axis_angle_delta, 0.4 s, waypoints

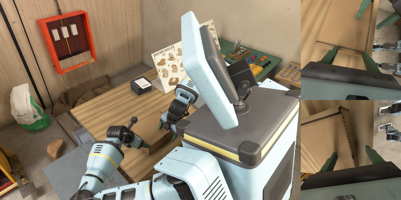R 371 -36 926, 23 7 -97, -97 -2 -23, 86. L 417 102 936, 0 -62 -78, -100 -3 2, 76. Base. Camera -104 518 1760, 57 -52 -64, -69 -73 -1

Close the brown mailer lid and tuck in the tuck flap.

right position: 0.0 -0.1 -0.8; rotation: -0.06 0.99 0.09 1.0; gripper: 8.6
left position: 0.0 -0.1 -1.4; rotation: 0.83 -0.53 0.18 1.3; gripper: 7.6
base: 0.0 0.0 0.0
